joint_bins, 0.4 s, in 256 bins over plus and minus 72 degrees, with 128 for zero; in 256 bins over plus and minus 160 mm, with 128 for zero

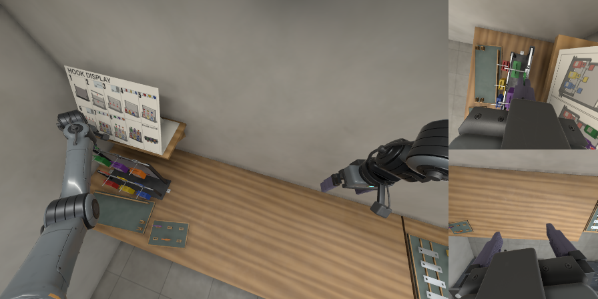R joints -34 127 24 125 -60 16 148, 391 -349 546, 0 0 -100, 0 -100 0, 94. L joints 41 27 8 45 18 -81 36, 576 652 370, 2 34 -94, 97 -22 -5, 2. Torso joints 751. Head 4 62. Camera 224 4 1066, 47 3 -88, 7 -100 0

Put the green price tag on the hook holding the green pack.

128 128 128 128 128 128 128 255 136 129 127 111 123 139 130 1 128 128 128
